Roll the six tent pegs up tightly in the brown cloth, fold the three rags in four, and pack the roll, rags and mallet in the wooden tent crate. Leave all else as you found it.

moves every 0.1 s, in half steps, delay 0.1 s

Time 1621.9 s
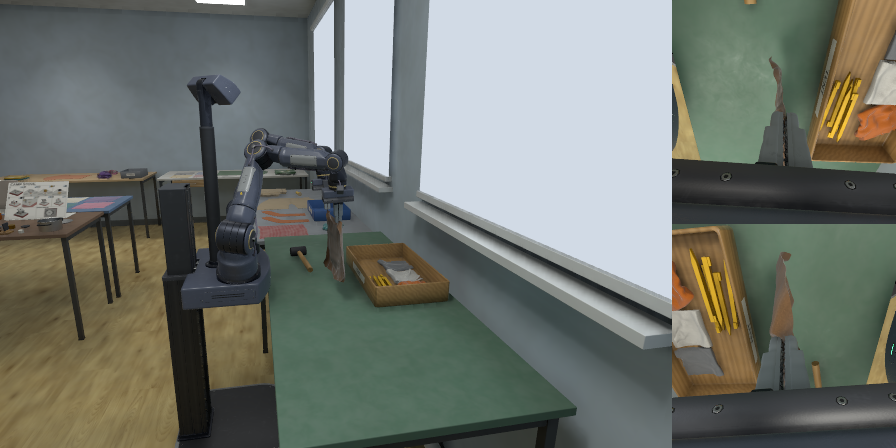C514 R502592621502599515402505480002e428531639 L490592677508599486598495520002e417522719

R450508487497500506500e472512519 L447506488501500506500
R447508488497500506500e470512519 L449506489501500506500
R447508488497500506500 L449506489501500504500
R447506488497500506500 L447508488501500504500
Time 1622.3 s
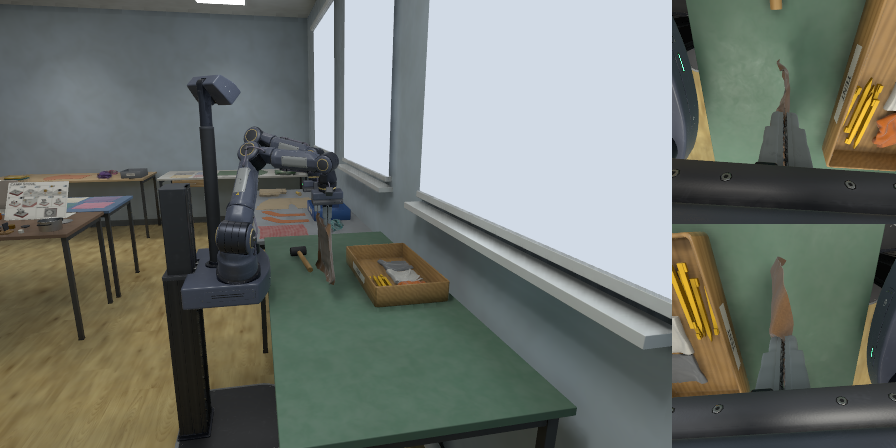C514 R491594619498599513402501480002e421533642 L480594674504599487598499520002e411521719

R450506487495500503500 L450508487503500507500
R448508486495500503500 L450508487503500507500
R449508489497500506500 L449506489501500506500
R447508488497500506500 L447506488501500506500
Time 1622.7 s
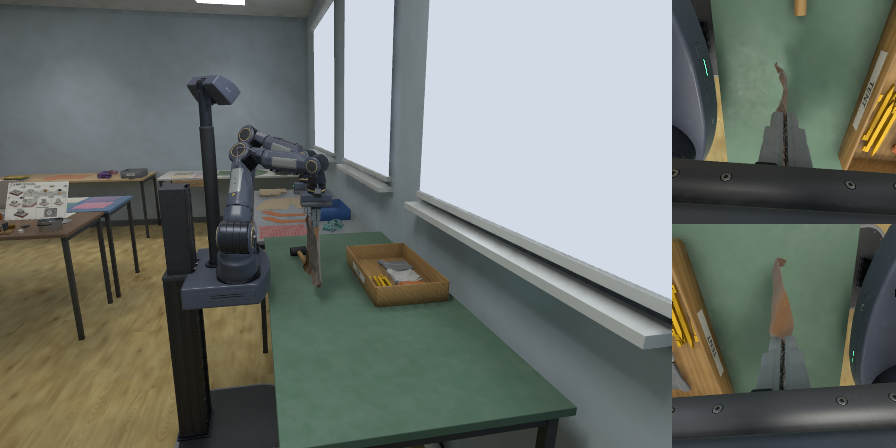C514 R480596617496599510402498480002e413533643 L469596672500599489598502520002e404519717

R449508489497500506500 L449508489501500506500
R450510487497500506500 L450510487
R450512487499500506500e474520518 L450512487499500504500
R450512487499500506500e482532531 L449512489499500506500
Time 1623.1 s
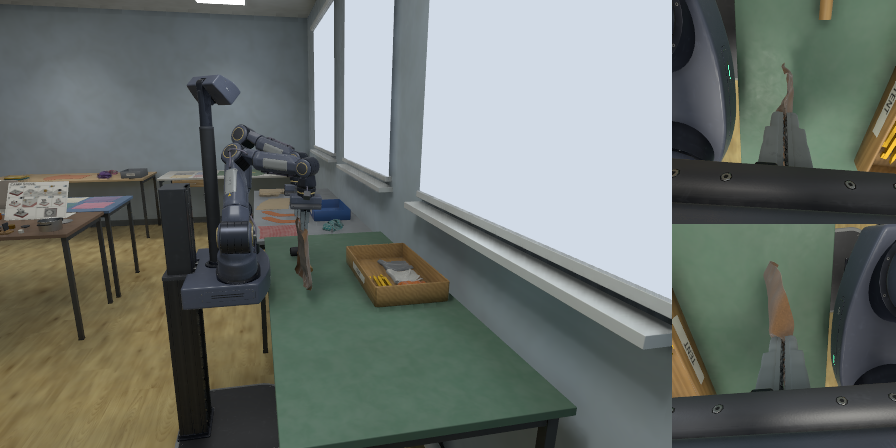C514 R470598615492599508402494480002e405534644 L459598670497599489598505520002e398518716

R449512489499500506500e484536534 L449512489499500506500
R455512490e480524521 L455510490499500506500
R471508493499498504500 L471506493
hold
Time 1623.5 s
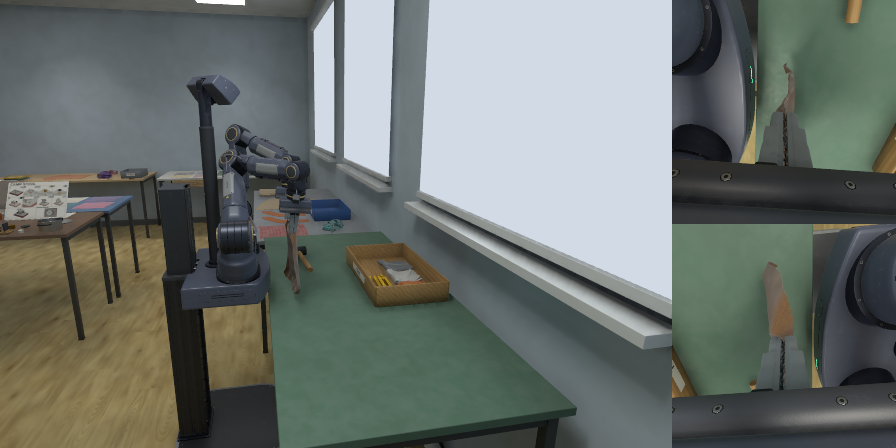C514 R460601613489599508402491480002e401541649 L449601668493599488597510520002e391517715

hold
hold
hold
hold
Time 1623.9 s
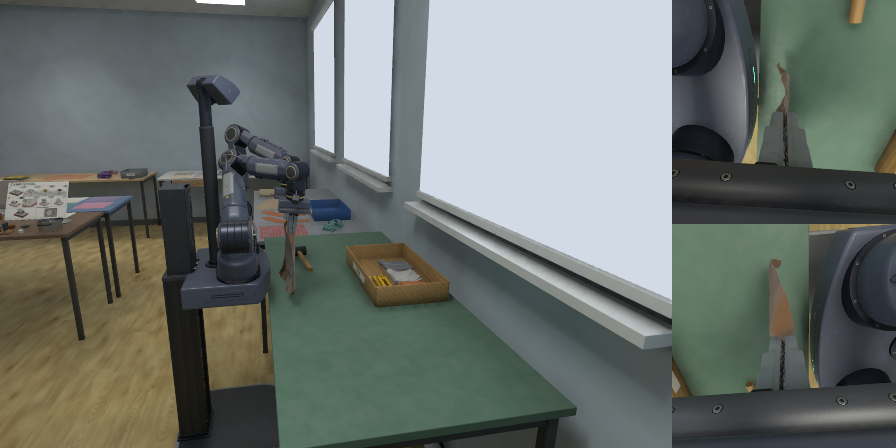C514 R460601613488599507403490479002e401541649 L449601668493599488597510520002e391517715

hold
hold
hold
hold
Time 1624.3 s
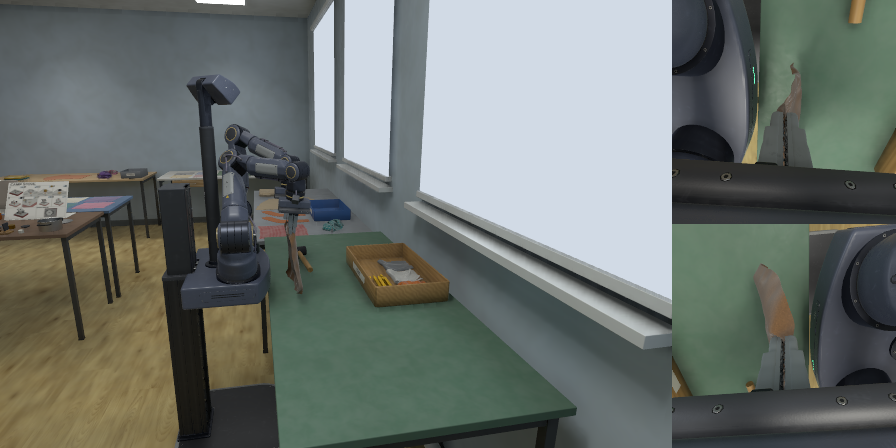C514 R460601613488599508403490479002e401541649 L449601668493599488597510520002e391517715

hold
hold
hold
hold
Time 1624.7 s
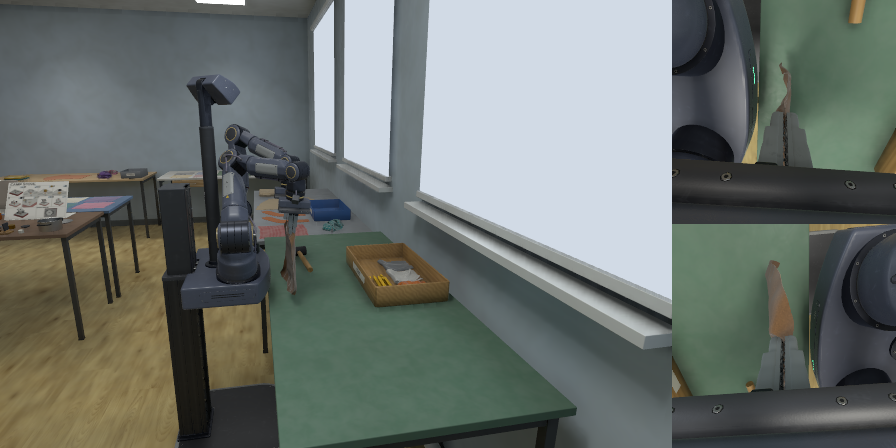C514 R460601613488599508403490479002e401541649 L449601668493599488597510520002e391517715

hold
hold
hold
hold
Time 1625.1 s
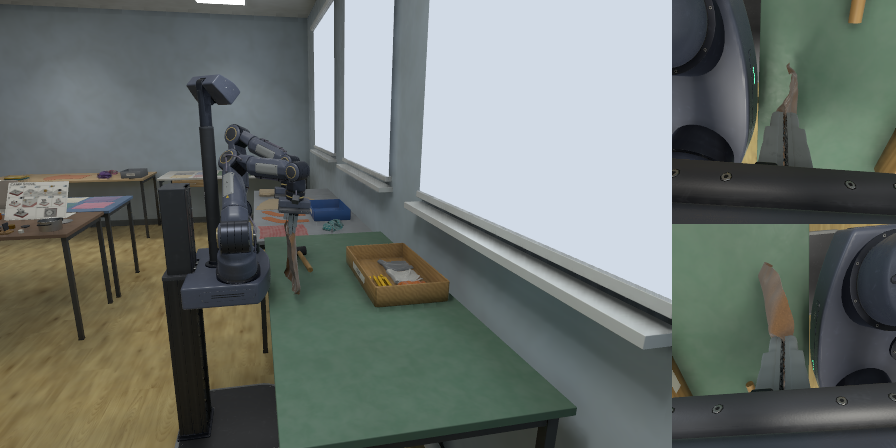C514 R460601613488599508403490479002e401541649 L449601668493599488597510520002e391517715

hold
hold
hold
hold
